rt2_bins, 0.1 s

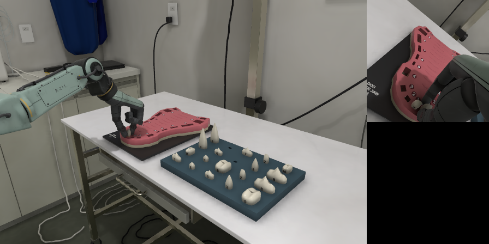R 438 193 822, 0 0 -100, 98 18 0, 2, tips 19 40 149, 22 69 150, 8 53 78, -13 51 69. Camera 138 -660 1209, 48 79 -38, 85 -53 -3

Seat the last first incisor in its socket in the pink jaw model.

0 128 128 128 128 128 128 247 128 126 128 128 130 128 128 128 128 128 128 128
